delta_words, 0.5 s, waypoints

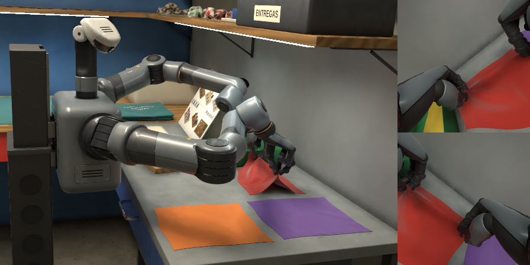R 267 481 1492, 1 100 0, 96 -1 28, 0, tips 14 40 121, 23 45 123, 6 53 120, -14 42 56. L 219 487 1655, 1 100 0, -96 1 -29, 0, tips 17 -47 120, 25 -63 124, 6 -62 122, -14 -43 57. Base. Camera 549, 1 24 97, 100 -5 0

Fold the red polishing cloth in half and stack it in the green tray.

R left 1 up 35 tipaway 1 tipright 4t507522489i499487494m500497498r500499501 L up 38 near 1 tipaway 1 tipright 4t503479489i499517494m500509496r500500500 B500500500
